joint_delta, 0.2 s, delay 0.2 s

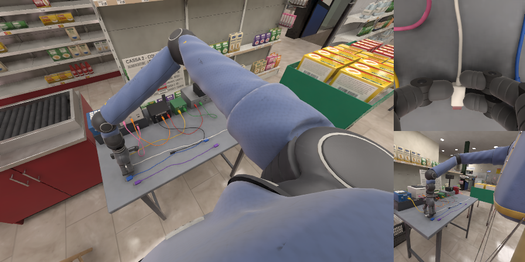R joints 91 16 -120 104 -56 -6 8, 662 43 3, 1 9 -100, -98 21 1, 8, tips 0 -18 158, 15 9 159, -15 16 160. Torso joints 854. Base. Head -36 50. Camera 121 -49 785, 52 -38 -77, -59 -81 0

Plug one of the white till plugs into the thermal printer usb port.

R504502503505497502502492t500514493i500490495m500489495
